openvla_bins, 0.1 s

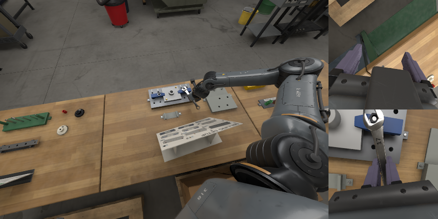R 201 -91 823, -5 6 100, 87 -48 8, 17. L -458 532 469, -34 38 86, -81 -59 -6, 94. Base. Head -41 63. Camera 779, 0 -45 -89

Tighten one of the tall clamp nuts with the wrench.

128 128 129 128 128 128 20 128 128 128 128 128 128 255 128 128 128 128 128
